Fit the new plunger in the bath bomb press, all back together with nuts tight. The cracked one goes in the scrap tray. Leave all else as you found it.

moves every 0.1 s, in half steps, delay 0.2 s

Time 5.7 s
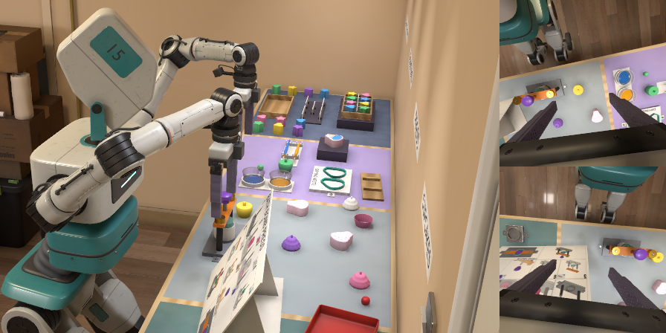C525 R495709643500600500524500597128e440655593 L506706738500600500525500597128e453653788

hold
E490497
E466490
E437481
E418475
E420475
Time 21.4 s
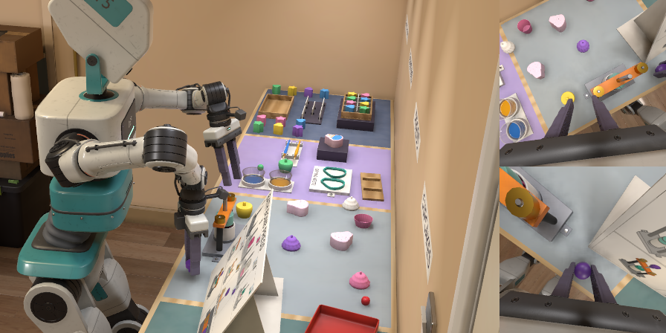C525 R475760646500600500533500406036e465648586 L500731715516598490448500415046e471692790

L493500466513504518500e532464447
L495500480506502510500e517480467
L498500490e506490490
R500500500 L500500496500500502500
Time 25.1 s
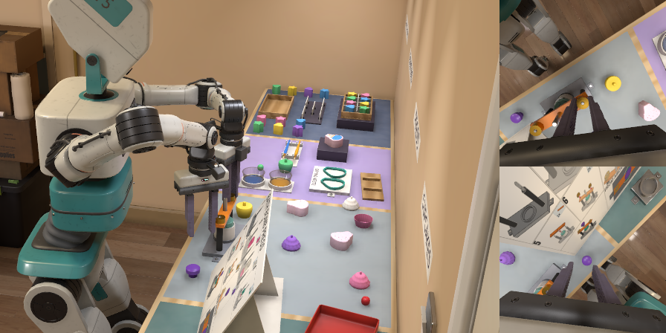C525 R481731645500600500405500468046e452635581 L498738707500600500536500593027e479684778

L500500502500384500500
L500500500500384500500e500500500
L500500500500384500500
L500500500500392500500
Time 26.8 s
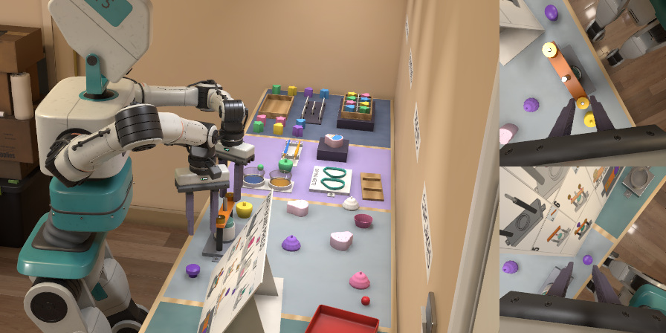C525 R481731645500600500404500473046e452635581 L498738707500600500429500570037e479684778

L500500500500614500500
L500500500500612500500e500492502
L500500500500612500500
L500500500500612500500
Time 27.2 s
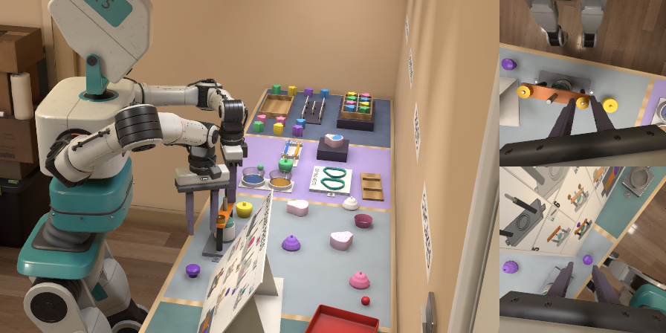C525 R481731645500600500404500473046e452635581 L498738707500600500506500600037e479684778

L500500500500612500500
L500500502502612500500
L500500502502612500500e500494502
L500500500500614500500
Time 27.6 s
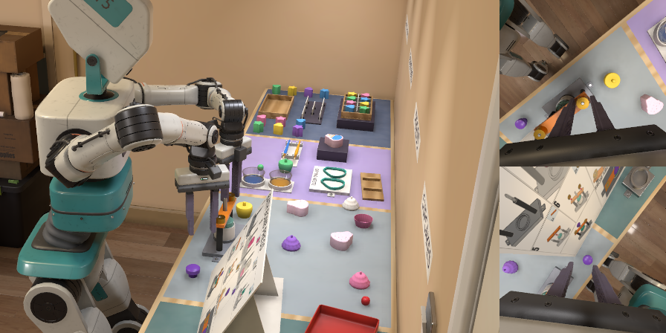C525 R481731645500600500404500473046e452635581 L498738707500600500579500561037e479683779

L500500500500614500500
L500500500500612500500
L500500498500612500500e500492502
L500500500500612500500
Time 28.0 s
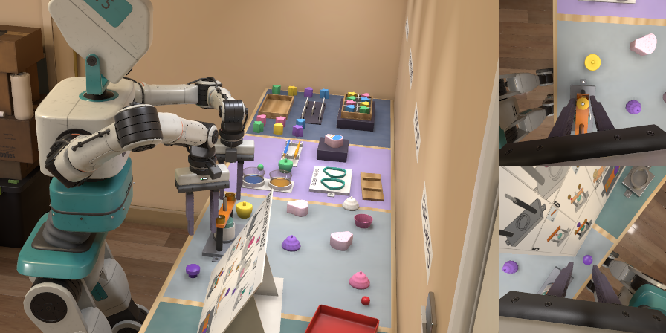C525 R481731645500600500404500473046e452635581 L498738707500600500598500480037e479683779

L500500500500612500500
L500500500500612500500
L500500500500612500500
L500500500500612500500
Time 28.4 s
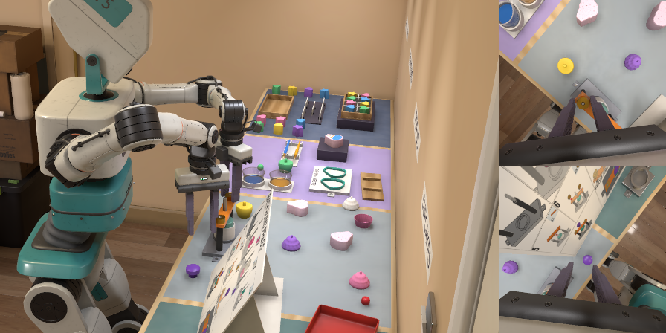C525 R481731645500600500404500473046e452635581 L498738707500600500549500413037e479682779

L500500500500614500500e500496500
L500500500500588500463
L500500500500542500500
hold
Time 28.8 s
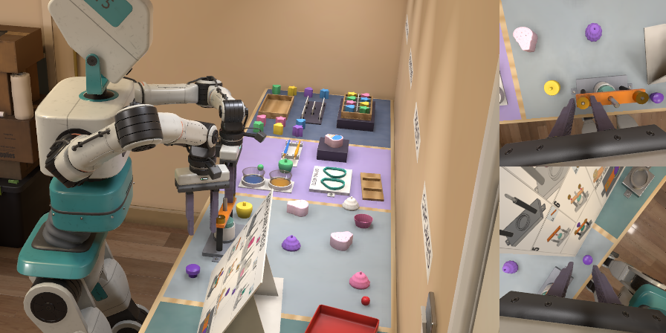C525 R481731645500600500404500473046e452634581 L498738707500600500468500405037e479681779

hold
hold
hold
L500500500500474500500
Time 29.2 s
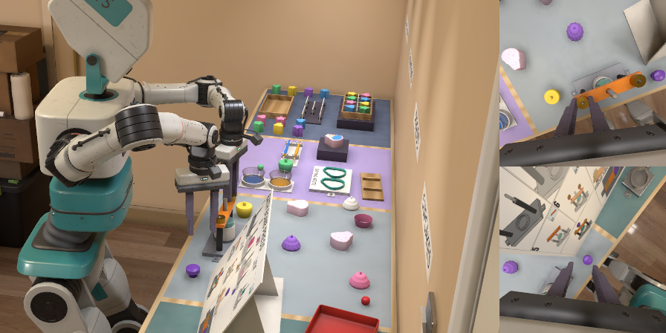C525 R481731645500600500404500473046e452635581 L498738707500600500459500409027e479682779

L500500500500428500500
L500500500500398500500e500500500
L500500500500388500500
L500500502500388500500
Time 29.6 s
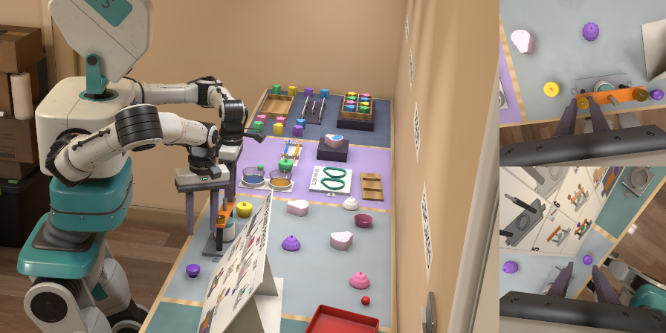C525 R481731645500600500404500473046e452634581 L498738707500600500503500400027e479682778

L500500502500388500500e500500500
L500500502500388500500
L500500502500386500500
L500500502500386500500
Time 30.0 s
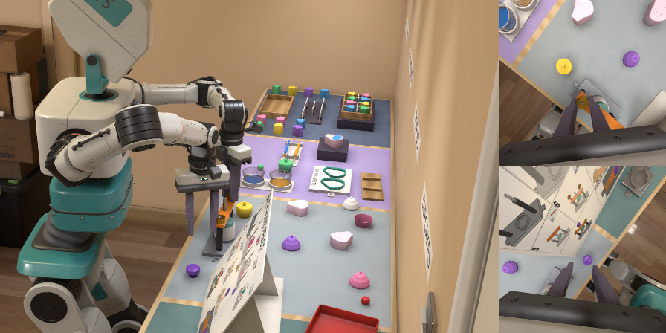C525 R481731644500600500404500473046e452635581 L498738707500600500578500437027e479682779

L500500502500388500500e500496500
L500500502500388500500
L500500502500388500500
L500500502500388500500
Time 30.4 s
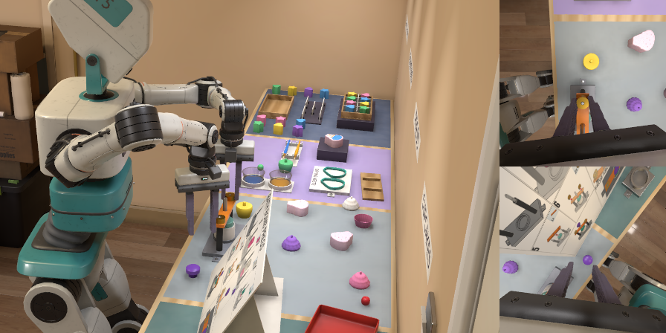C525 R481731644500600500404500473046e452635581 L498738707500600500598500518027e479682779

L500500502500386500500
L500500502500386500500
L500500502500388500500e500498500
L500500502500388500500
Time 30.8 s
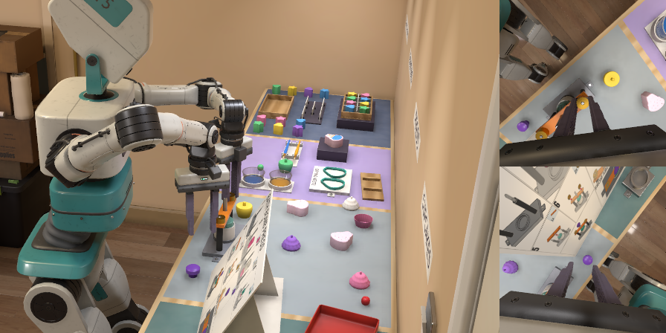C525 R481731645500600500404500473046e452635581 L498738707500600500551500586027e479684778

L500500502500388500500
L500500502500388500500
L500500502500386500500
L500500500500386500500e500500500
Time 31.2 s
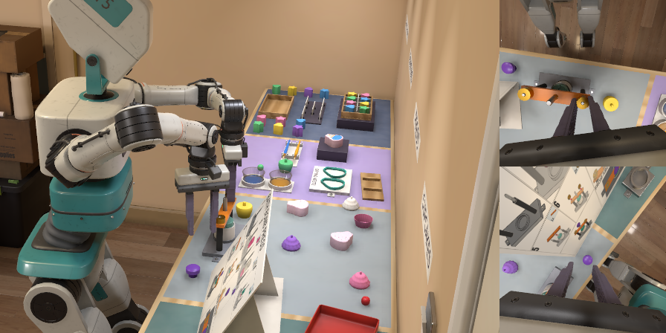C525 R481731644500600500404500473046e452635581 L498738707500600500469500595027e479684778

L500500500500388500500
L500500500500414500510
L500500500500458500500
hold
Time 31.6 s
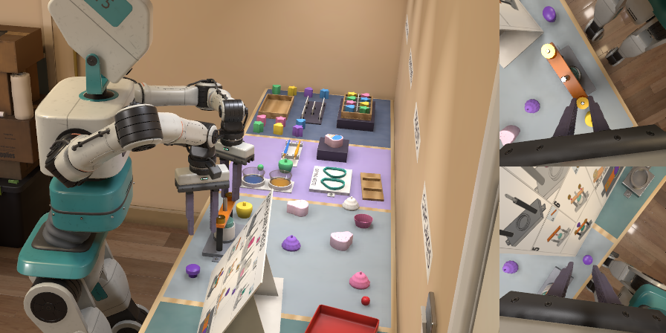C525 R481731645500600500404500473046e452635581 L498738707500600500411500545027e479685778

hold
L500500500500526500500
L500500500500572500500
L500500500500602500500e500492502
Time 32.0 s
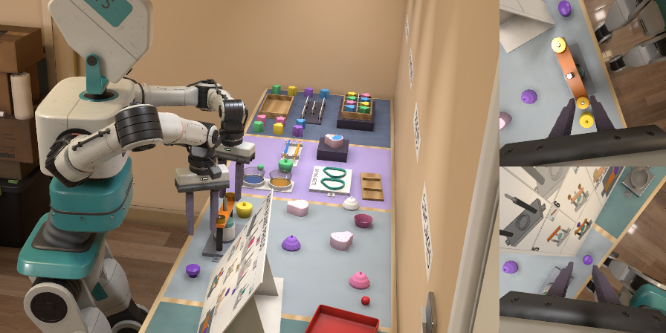C525 R481731645500600500404500473046e452635581 L498738707500600500412500548037e479685778

L500500500500612500500
L500500500500612500500
L498500500500612500500
L500500500502612500500
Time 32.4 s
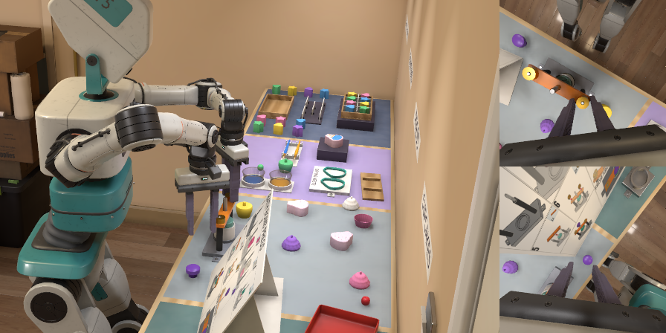C525 R481731645500600500404500473046e452635581 L498738707500600500474500597037e479684779

L500500500502612500500e502492498
L500500500500614500500
L500500500500614500500
L500500500500612500500
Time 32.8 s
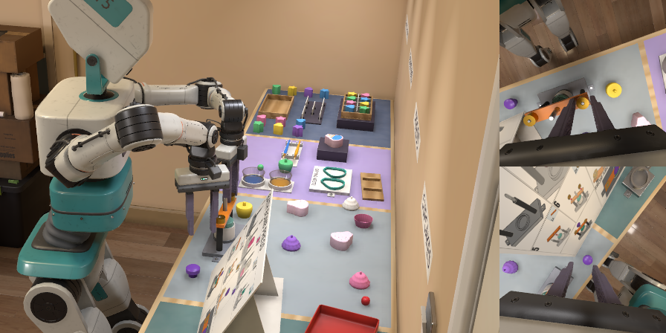C525 R481731644500600500404500473046e452635581 L498738707500600500556500583037e479683779

L500500500500612500500
L500500500500612500500e500490502
L500500500500612500500
L502500500500612500500
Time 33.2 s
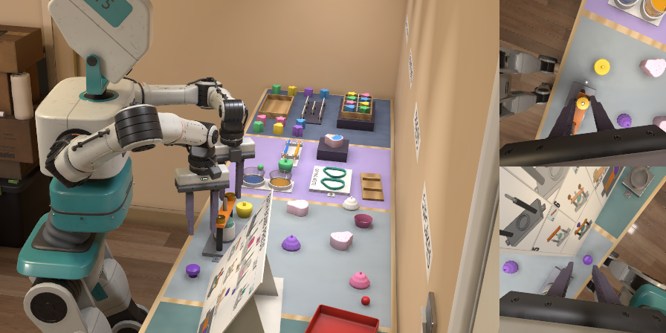C525 R481731645500600500404500473046e452635581 L498738707500600500599500512037e479682779

L500500500500612500500
L500500500500612500500
L500500500500614500500
L500500500500614498500
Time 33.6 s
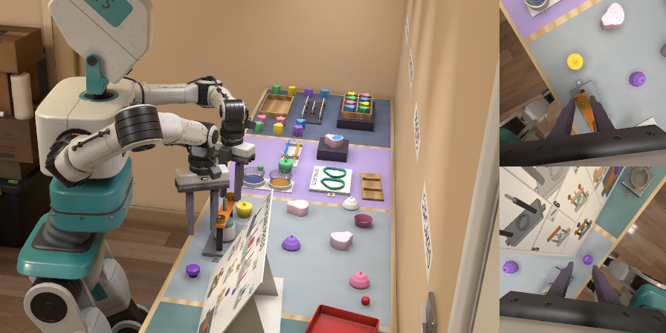C525 R481731645500600500404500473046e452635581 L498738707500600500574500433037e479682779

L500500500500612498500e500494500
L500500500500612500500
L500500500500612500500
L500500500500586500463
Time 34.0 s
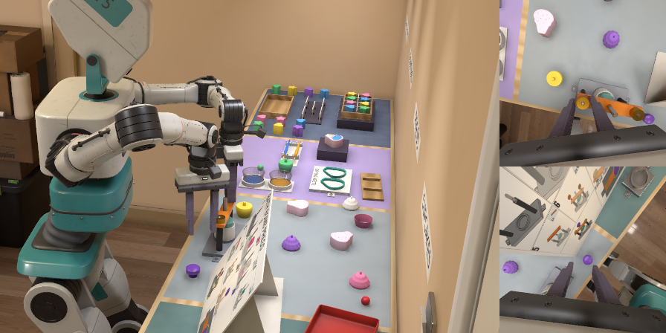C525 R481731645500600500404500473046e452635581 L498738707500600500497500400037e479681779

L500500500500542500500
hold
hold
hold
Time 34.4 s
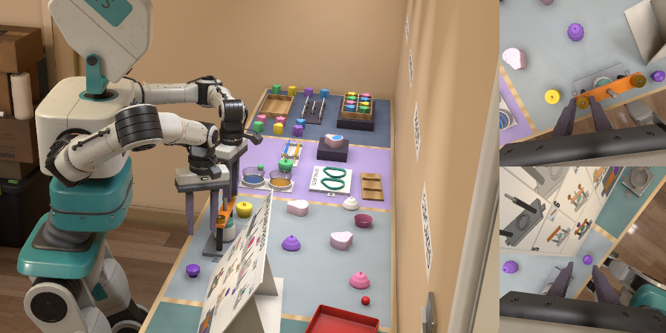C525 R481731645500600500404500473046e452635581 L498738707500600500458500409027e479682779

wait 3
L500500502500452500500
L500500502500404500500e500498500
L500500500500388500500
L500500500500388500500
